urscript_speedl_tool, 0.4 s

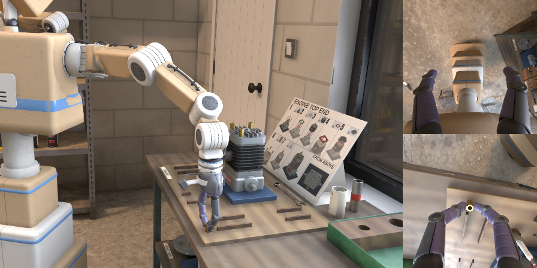R 37 493 919, 1 100 0, -43 0 90, 10, tips 0 -13 146, 0 13 147. L -534 316 1561, 0 100 0, 98 0 -18, 126, tips 0 75 146, 0 -74 147. Base. Camera 529, 1 27 96, 100 -4 0

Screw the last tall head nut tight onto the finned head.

speedl(in_tool([0.000, 0.000, 0.000, 0.00, 0.00, 0.00]), a=5) # right
rq_move(255) # right
set_thumb([0.000, 0.023, -0.014]) # right
set_index([0.000, -0.041, -0.017]) # right
speedl(in_tool([0.000, 0.000, 0.000, 0.00, 0.00, 0.00]), a=5) # left
rq_move(0) # left
set_thumb([0.000, 0.000, 0.000]) # left
set_index([0.000, 0.000, 0.000]) # left
set_base([0.000, 0.000, 0.000])
